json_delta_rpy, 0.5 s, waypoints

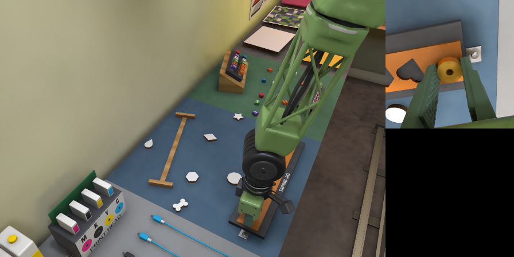R 550 180 27, 0 0 -100, -7 100 0, 28. Base. Camera 449 649 753, 37 -65 -67, -87 -50 -1

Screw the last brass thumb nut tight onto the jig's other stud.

{"arm": {"position": {"x": 0.0, "y": 0.1, "z": -0.1}, "rotation": {"roll": 0.0, "pitch": 0.0, "yaw": -12.8}, "grip": 0.00}, "base": {"forward": 0.0, "left": -0.2, "turn_left": 0.0}}
